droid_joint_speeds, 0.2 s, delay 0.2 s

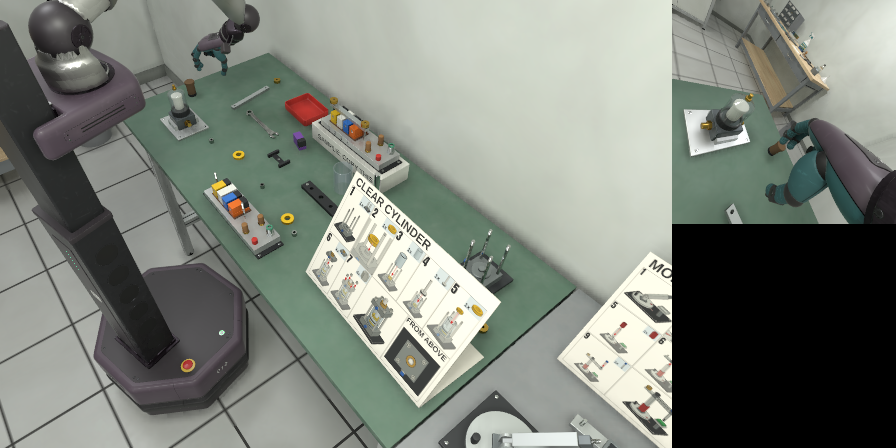R joints -12 71 -16 79 -112 -71 19, 520 150 156, 4 21 -98, -43 89 17, 62, tips 15 8 124, 24 85 125, 6 85 125, -10 41 66, -21 39 59. Torso joints 900. Base. Camera -353 -1029 1009, 52 40 -75, 61 -79 0

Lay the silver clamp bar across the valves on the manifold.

[0.02, 0.41, -0.13, -0.58, 0.11, 0.27, 0.67, 0.35, 0.000, 0.000, 0.000, 0.000, 0.000, 0.000, 0.000, 0.000, 0.000, 0.000, 0.000, 0.000, 0.000, 0.000, 0.000, 0.000, 0.000, 0.000, 0.00]
